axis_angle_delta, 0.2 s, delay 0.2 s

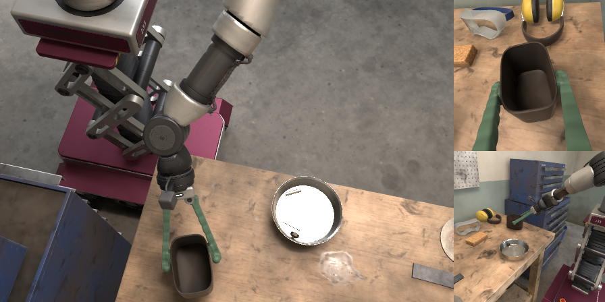R 390 -521 73, 30 -71 -63, -92 -38 -1, 80. Camera 484 -634 932, -8 38 -92, 98 21 0

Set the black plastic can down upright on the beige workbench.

position: 0.0 0.1 -1.2; rotation: 0.24 -0.74 -0.63 0.2; gripper: 7.1
